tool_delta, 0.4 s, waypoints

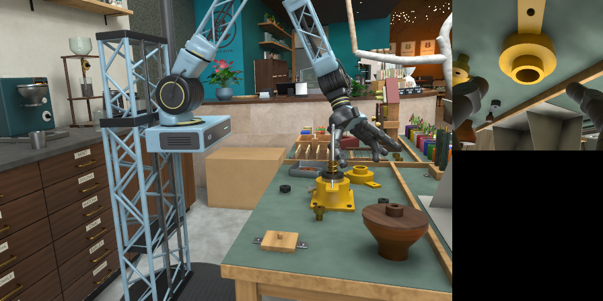R 407 276 1036, 16 86 -48, 96 -2 28, 95, tips 0 -60 176, 30 125 157, 0 58 178, -30 124 157. Camera 349, -1 21 98, 100 6 0

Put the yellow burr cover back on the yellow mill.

R521500538500500500501t500500500i500500500m500500500r500500500
